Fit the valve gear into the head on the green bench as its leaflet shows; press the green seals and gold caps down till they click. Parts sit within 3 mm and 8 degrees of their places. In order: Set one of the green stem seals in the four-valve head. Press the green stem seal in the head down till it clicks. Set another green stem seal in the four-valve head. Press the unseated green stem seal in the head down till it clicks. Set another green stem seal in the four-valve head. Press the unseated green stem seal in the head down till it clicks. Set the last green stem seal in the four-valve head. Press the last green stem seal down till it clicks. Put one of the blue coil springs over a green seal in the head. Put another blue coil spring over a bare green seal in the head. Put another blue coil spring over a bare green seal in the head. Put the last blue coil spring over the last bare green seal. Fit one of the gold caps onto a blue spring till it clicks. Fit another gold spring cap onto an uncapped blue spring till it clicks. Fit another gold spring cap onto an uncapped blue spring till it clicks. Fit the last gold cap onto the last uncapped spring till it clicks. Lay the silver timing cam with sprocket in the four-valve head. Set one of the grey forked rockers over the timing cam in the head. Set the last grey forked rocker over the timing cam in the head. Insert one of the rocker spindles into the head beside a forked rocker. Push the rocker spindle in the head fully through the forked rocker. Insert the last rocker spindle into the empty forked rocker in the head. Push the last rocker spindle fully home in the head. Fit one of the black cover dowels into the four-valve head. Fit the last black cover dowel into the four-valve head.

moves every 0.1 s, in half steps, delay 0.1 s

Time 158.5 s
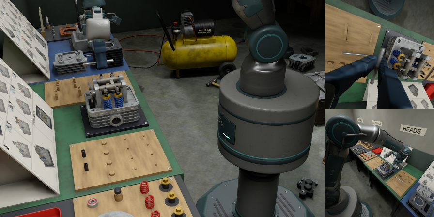C531 R444631537505598479527479406008e528528551

R584470439
R584470439
R586472439
R586478439
R581492440
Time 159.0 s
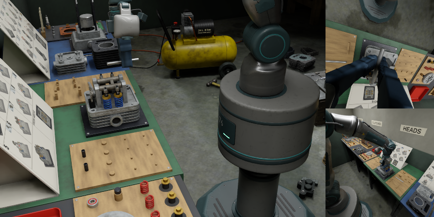C531 R467624521505598479527479406008e548519547

R567526452
R548556467
R525564483
R508550492
R496526498
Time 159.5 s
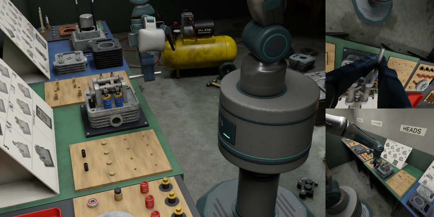C531 R482633510506598479527478406008e555517545

R490506497
hold
R498496500
hold
hold
hold
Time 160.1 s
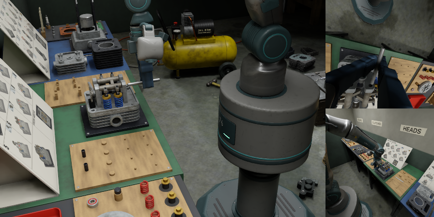C531 R480636510506598479527478406008e552518544

hold
R500498502
hold
R502498502
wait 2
R496498500
